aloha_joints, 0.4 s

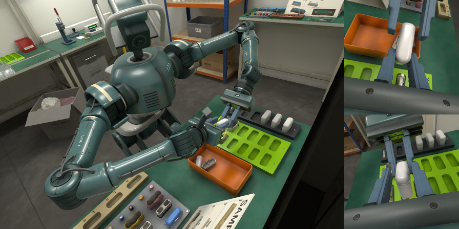R joints 91 50 -93 119 137 -28 128, 394 11 160, 0 94 -34, 100 0 0, 33. L joints 110 55 -113 119 -37 34 -58, 393 47 129, 0 -84 -54, -100 1 -1, 21. Torso joints 265. Base. Camera 667 -430 643, -59 50 -63, 73 67 -15
[1.915, 0.958, -1.975, 2.082, -0.645, 0.585, -1.018, 0.19, 1.586, 0.879, -1.616, 2.071, 2.395, -0.485, 2.236, 0.30, 0.265, 0.000, 0.000, 0.000]

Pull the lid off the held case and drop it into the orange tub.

[1.915, 0.958, -1.974, 2.082, -0.644, 0.585, -1.019, 0.00, 1.587, 0.823, -1.640, 2.055, 2.363, -0.440, 2.263, 0.00, 0.265, 0.000, 0.000, 0.000]
